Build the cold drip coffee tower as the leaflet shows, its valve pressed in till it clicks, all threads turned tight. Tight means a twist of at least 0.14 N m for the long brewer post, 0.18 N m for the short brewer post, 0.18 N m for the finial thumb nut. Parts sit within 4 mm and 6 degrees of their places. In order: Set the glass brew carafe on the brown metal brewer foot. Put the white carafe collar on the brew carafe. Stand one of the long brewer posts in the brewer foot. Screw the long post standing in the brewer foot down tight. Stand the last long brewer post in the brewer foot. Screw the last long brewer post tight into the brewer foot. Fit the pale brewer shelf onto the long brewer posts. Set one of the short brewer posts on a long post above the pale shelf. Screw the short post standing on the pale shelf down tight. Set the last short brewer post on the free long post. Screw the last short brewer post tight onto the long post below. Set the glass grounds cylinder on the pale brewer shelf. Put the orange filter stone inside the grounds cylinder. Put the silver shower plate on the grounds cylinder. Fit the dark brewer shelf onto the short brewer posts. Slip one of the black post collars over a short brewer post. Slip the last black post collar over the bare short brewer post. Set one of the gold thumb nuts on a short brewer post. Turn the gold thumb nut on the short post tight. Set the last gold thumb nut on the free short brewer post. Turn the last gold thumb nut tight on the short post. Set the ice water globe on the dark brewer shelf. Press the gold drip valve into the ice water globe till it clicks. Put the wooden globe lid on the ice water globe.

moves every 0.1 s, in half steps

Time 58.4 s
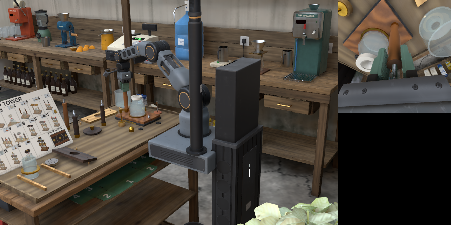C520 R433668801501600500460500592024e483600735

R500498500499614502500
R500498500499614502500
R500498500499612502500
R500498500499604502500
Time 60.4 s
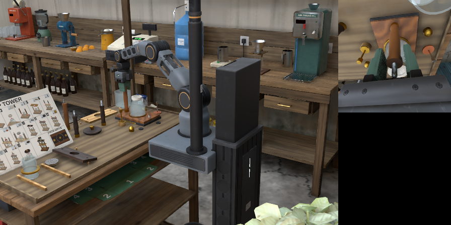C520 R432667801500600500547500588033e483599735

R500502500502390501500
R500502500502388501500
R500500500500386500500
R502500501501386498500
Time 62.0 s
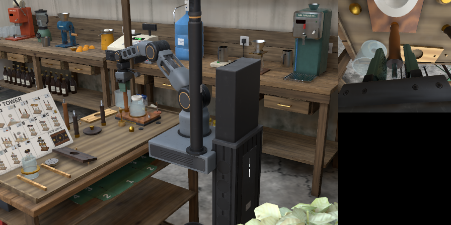C520 R432667801500600500468500405033e483599735

R500500500500388500500
R500500500501388498500
R500500500500386500500
R500500500502386501500
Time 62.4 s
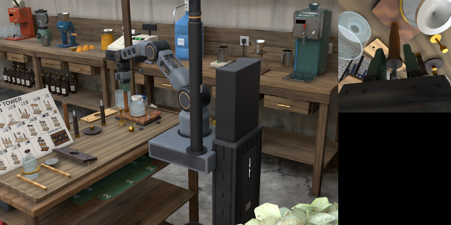C520 R432667801500600500548500412033e483599735

R500500500502386501500
R500500500500388500500
R500500500500388500500
R502500501502386501500
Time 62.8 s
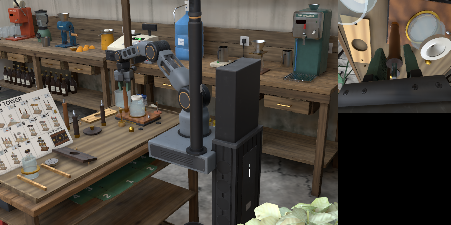C520 R432667801500600500594500466033e483599735

R500500500502386501500
R500498500502394501500
R500500500500434500500
R500500500500476500500
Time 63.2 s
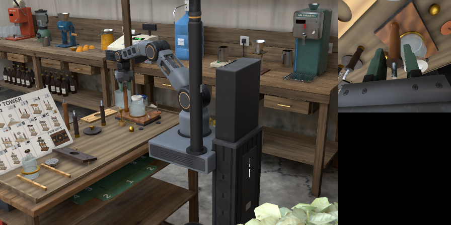C520 R433667801499600500590500544033e483599735

hold
hold
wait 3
R500502500
hold
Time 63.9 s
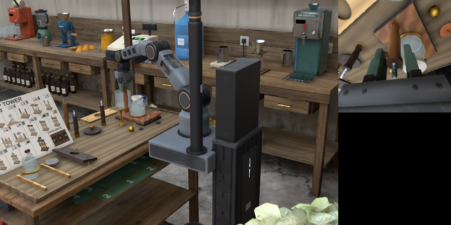C520 R432667801499600500589500545033e483599735

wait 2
R500500500500500500467
R500500500500502500500
R500502500500510500500
R500500500500526500500
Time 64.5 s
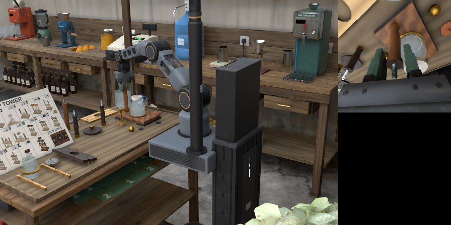C520 R432668801499600500592500540030e483599735

R500500500500560500500
R500500500500594500500
R500500500498610499500
R500500500498612499500
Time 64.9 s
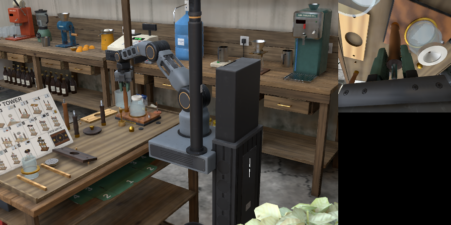C520 R432668801500600500597500474024e483599735

R500500500498612499500
R500500500498614499500
R500500500498614499500
R501500498498614499500
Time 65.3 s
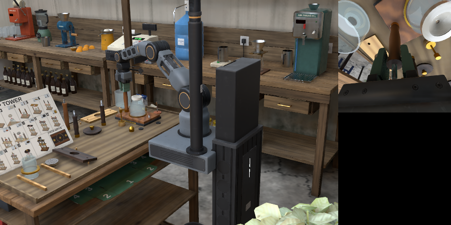C520 R432668801500600501546501411024e483600735

R501500498497612501500
R501500498497612501500
R501500498497614501500
R501500498497614501500
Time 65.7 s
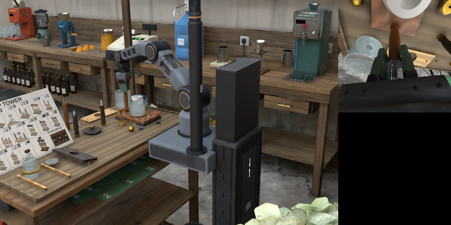C520 R432668801500600501466501406024e483599735

R501498498497614501500
R501498498497614501500
R501498498497612501500
R501498498497612501500
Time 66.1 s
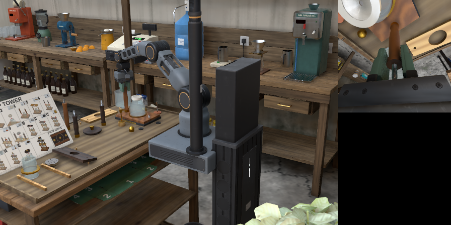C520 R432668801500600501408501461024e483600735

R501498498499614502500
R501498498499614502500
R501498498499614502500
R501498498499614502500
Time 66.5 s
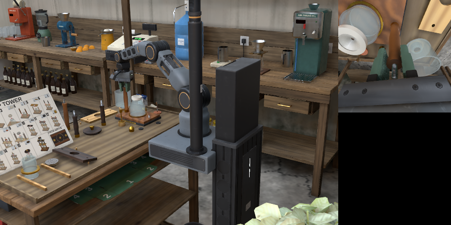C520 R433668801501600501409500542024e483600735

R501498498499612502500
R499498497499612502500
R499498497499614502500
R498498499499614502500
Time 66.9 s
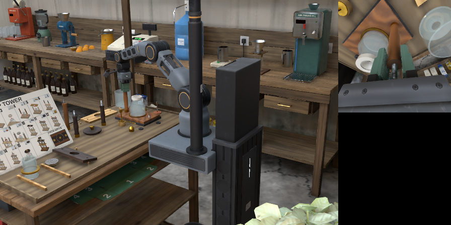C520 R433668801501600500470500595024e483600735

R498498499499614502500
R500498500499612502500
R500498500499612502500
R500498500501606503500
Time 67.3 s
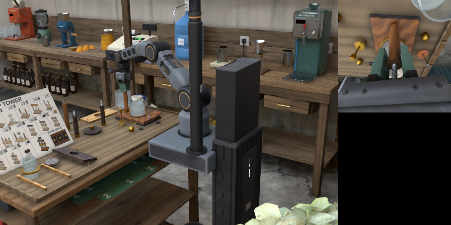C520 R433668801501600500549500587024e483600736

R500498500501568503500
R500498500499526502500
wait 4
R500496500
hold
hold
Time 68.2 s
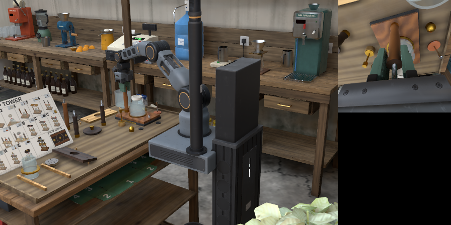C520 R433668801500600500566500575024e483600736

R500496500500500500510
R500496500500498500509
R500496500499488502500
R500496500499474502500
R501500498500440500500
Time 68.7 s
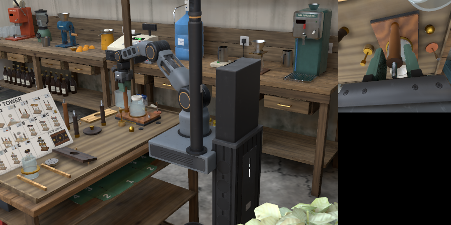C520 R432667801499600500558500581034e483599736

R500502500503408499500
R500500500502394501500
R500500500500390500500
R500500500500390500500
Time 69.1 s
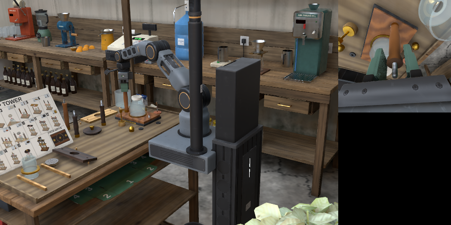C520 R433667801500600500490500599033e483599735

R500502500500390500500
R500500500500390500500
R500500500502390501500
R500500500502390501500
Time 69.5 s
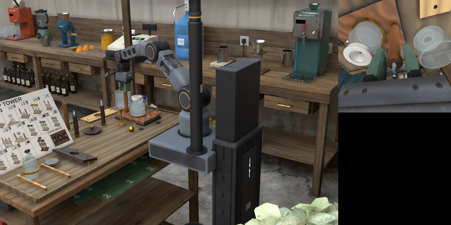C520 R432667801500600500428500569033e483599735

R501500498500390500500
R500500500501390498500
R500500500502398501500
R500500500500434500500
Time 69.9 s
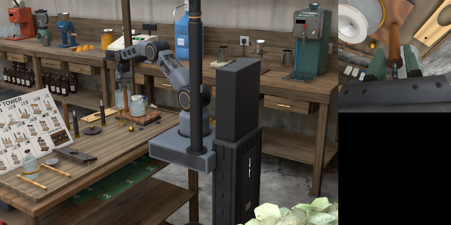C520 R432668801500600500401500488033e483599735

hold
R500500500500496500500
hold
hold
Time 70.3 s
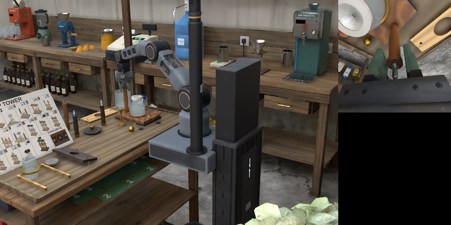C520 R433668801500600500403500476033e483599735

hold
hold
hold
R500502500
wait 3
R500500500500500500467
